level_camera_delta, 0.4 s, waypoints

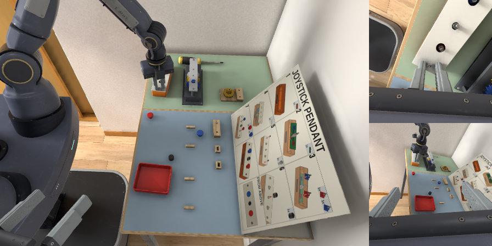R -208 402 118, 35 32 88, 89 -40 -21, 110. L -90 671 644, 0 100 0, 95 0 32, 16. Base. Camera 1524, 1 82 57, 100 -1 0

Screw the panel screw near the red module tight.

R500500500500500500500 L500500500500453500500 B500500500
